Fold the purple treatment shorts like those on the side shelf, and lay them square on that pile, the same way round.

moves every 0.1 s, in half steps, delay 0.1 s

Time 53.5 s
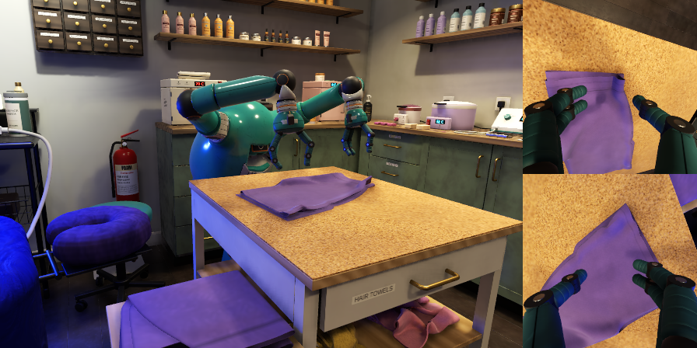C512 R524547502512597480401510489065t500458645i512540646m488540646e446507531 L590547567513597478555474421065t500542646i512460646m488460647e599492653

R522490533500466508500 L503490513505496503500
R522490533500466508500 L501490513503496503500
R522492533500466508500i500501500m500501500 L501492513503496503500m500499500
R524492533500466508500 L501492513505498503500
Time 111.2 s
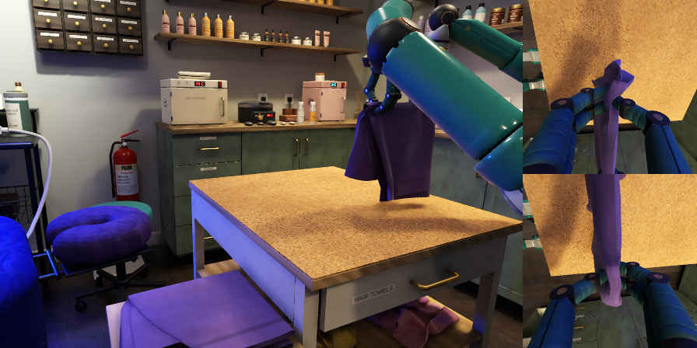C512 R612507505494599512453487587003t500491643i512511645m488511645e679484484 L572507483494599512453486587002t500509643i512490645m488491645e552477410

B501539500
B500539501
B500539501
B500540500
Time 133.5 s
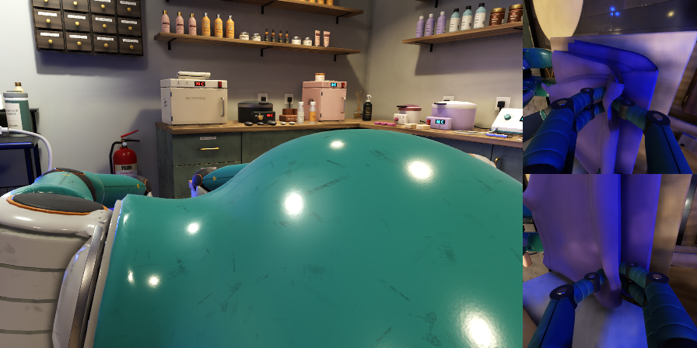C512 R479605446526583451461556573003t500490644i512510645m488510645e523541433 L440605425526583450461556573002t500509643i512489646m488490645e422539382

R496496509 L494496509502500501500
R493496511502500501500 L495496511504500501500
R493498513 L495498511
R494500513502498501500 L493500511
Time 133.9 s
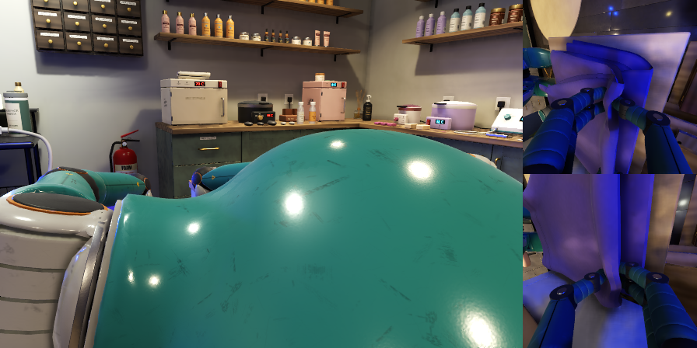C512 R478604448526584452461555574003t500490644i512510645m488510645e521541431 L439604427526584452461555574002t500509643i512489646m488490645e423539382

R495504511 L496502509
R496504507e442518454 L496504507
Re453516459
hold
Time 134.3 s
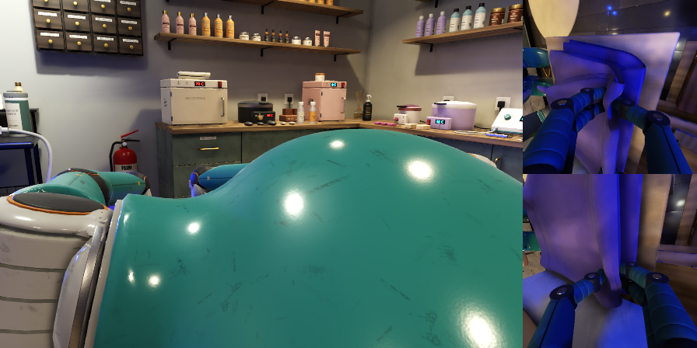C512 R477605450526584452460554574003t500490644i512510645m488510645e510544422 L438605429526584452461554574002t500509643i512489646m488490645e428540384

hold
hold
hold
R500500500498500501500 L499500502499498502500t500483491i500516493
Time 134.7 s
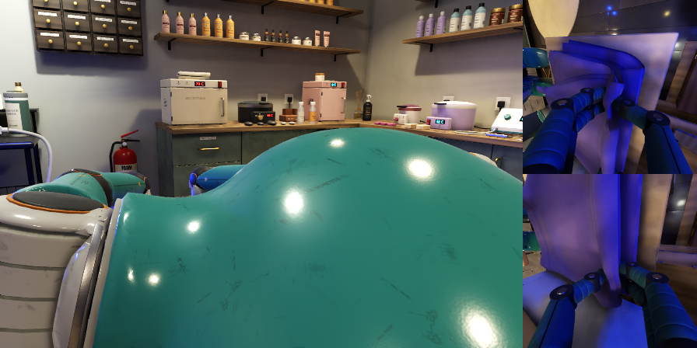C512 R477605450526584452460554574003t500490644i512510645m488510645e510544422 L438605429526584452461554574002t500509643i512489646m488490645e428540384

Rt500513494i500490496m500490496e513496512 L499500502498498501500t500489495i500511496m500510496
Rt500501498i500499499m500499499 Lt500500499i500502499m500500499
Rt500493501i500506501m500506501 Lt500508502i500495500m500494501
Rt500492501i500507501m500507501 Lt500509502i500494500m500493501
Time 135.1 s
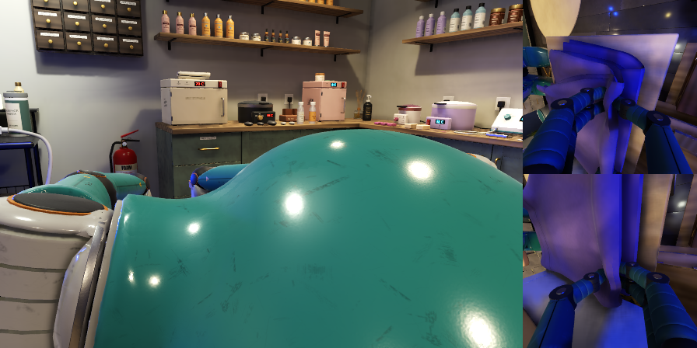C512 R477605450526584452460555573008t500488644i512512646m488512646e511543424 L437605429526584452460555573007t500512644i512488646m488488646e429540385

Rt500493502i500506501m500506501 Lt500508502i500494501m500494501
R500500500m500503500 Li500497501m500497501
Rt500497500i500502500m500502500 Lt500503500i500497500m500497500
R499498504502500501500e512494509 L499498502502500501500t500501500i500498500
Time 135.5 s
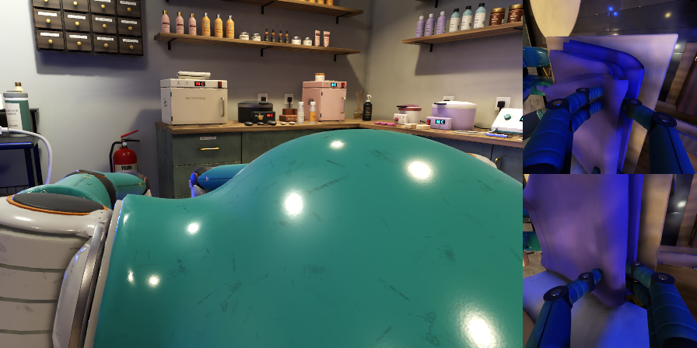C512 R477605450526584452460555573020t500481646i512518647m488518646e511543424 L437605429526584452460555573020t500520645i512482647m488483647e429540385

R497496505504500501500t500497500i500503500m500503500e523490516 L499496504504500501500t500502500i500497500m500497500
R496496507505500503500e523488521 L498496506505500503500t500502500
R497496505505500503500t500496500i500504500m500504500 L497496505505500503500t500504500i500496500m500496500
R498496506t500497500 L497496505506500502500
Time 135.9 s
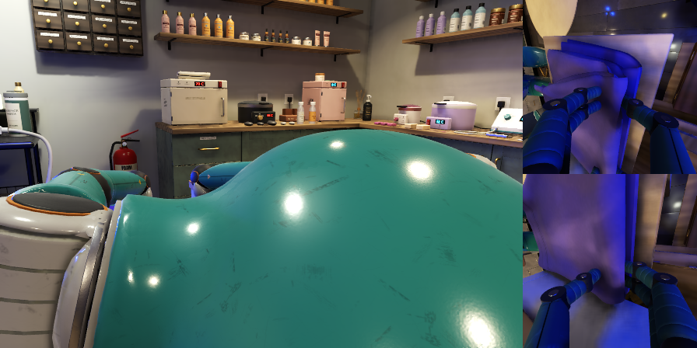C512 R476604451524585454459552575025t500478645i512521647m488520647e514542427 L437604430524586454459552575025t500521645i512480647m488480647e427539384

R498496506504500501500t500496500i500504500m500504500 L497496505504500501500t500504500i500496500m500496500
R497496503505500503500 L497496505503500503500i500497500m500497500
R498496506505500503500t500496500i500504500m500504500 L497498505505500503500t500504500i500496500m500496500
R498496506503500503500 L497496503
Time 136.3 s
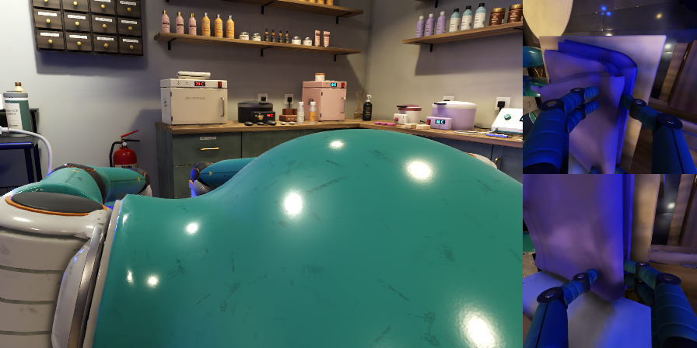C512 R476603453523587457458548577034t500474646i512525647m488525647e519539430 L436603432522588457458548577034t500526645i512475647m488475647e425537383

R495496505506500502500t500497500i500504500m500504500 L497496503504500501500t500504500i500496500m500496500
R497496505506500502500t500497500 L498496506506500502500
R498496506503500503500t500496500i500504500m500504500 L498496506505500503500t500504500i500496500m500496500
R497496505503500503500m500504500 L497496505505500503500i500496500m500496500
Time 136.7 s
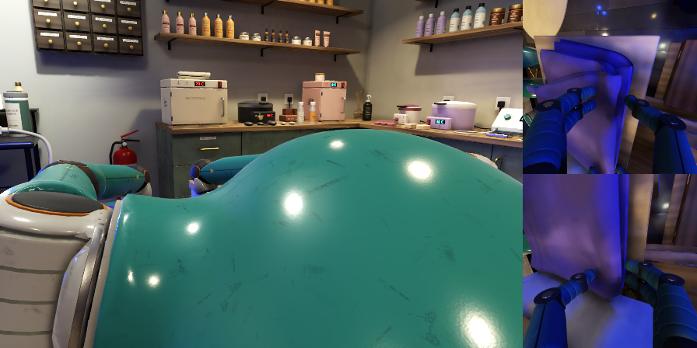C512 R475603454521589460457545578042t500470646i512529647m488529647e520537432 L436602433521589460457545578042t500530645i512471647m488471647e423536382

R497496505505500503500t500497500i500504500m500504500 L498496506t500503500i500496500m500496500
R497496505505500503500t500497500m500503500 L497496505504500501500t500503500i500496500m500496500
R498496506503500503500t500496500i500504500m500504500 L498496506505500503500t500504500i500496500m500496500
R497496503504500501500t500496500i500504500 L497496503505500503500t500504500
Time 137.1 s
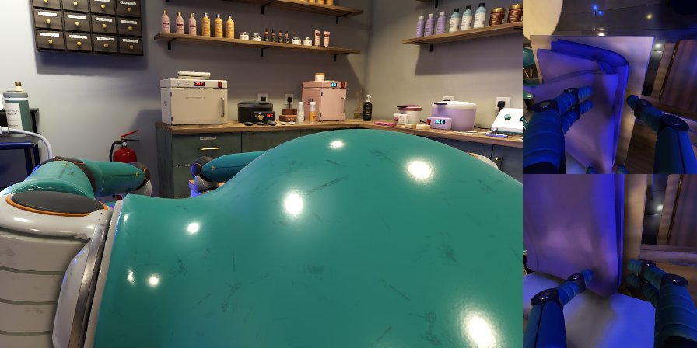C512 R474602455519591463456542580049t500466646i512532647m488532647e522536433 L435602434520591463457542580049t500533645i512467647m488467647e422535382

R497496503504500501500m500503500 L497496503504500501500
R499498504504500501500
Li500499500m500499500
R500500500
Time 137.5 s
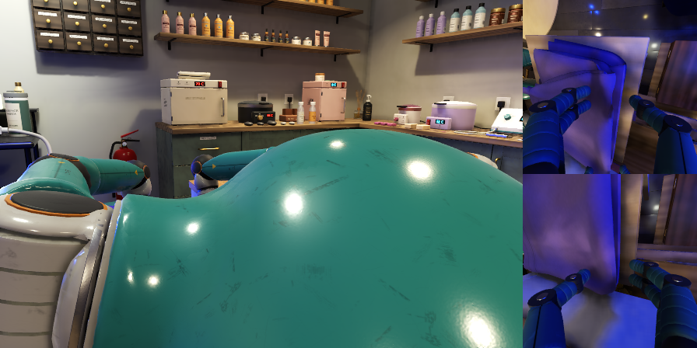C512 R474601456519592465456539581055t500463645i512536647m488535647e523535433 L435601434519592465456540581055t500537645i512465647m488465647e421533381

hold
R500498500t500498500i500502500m500502500 L500498500t500502500i500497500m500497500
R501486498501500502500 L501486498503500503500
R499472496505500503500t500496500i500504500m500504500 L499474496505500503500t500504500i500496500m500496500
R500462494507502504500 L497462495507500504500i500497500m500497500
